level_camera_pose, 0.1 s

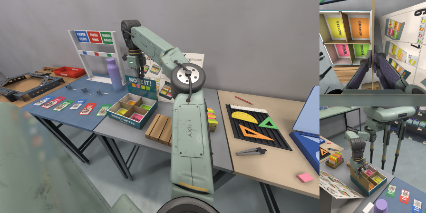R -114 287 565, 3 100 -2, 42 0 91, 2. Base. Camera 443, 0 64 77, 100 0 0
R472572391503600498542500591002 B500500500

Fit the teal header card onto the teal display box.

R472573391501600500542500591000
